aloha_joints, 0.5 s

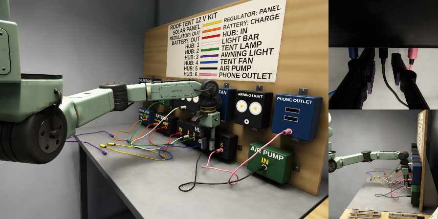R joints -47 95 85 74 -90 -89 -27, 863 107 69, 14 0 -99, -1 -100 0, 24. Torso joints 618. Base. Camera 224 -441 350, 58 80 -16, 81 -58 5
[-0.829, 1.664, 1.489, 1.298, -1.574, -1.549, -0.467, 0.20, 0.618, 0.000, 0.000, 0.000]

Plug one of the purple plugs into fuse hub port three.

[-1.086, 1.701, 1.425, 1.659, -1.650, -1.558, -0.438, 0.45, 0.617, 0.000, 0.000, 0.000]
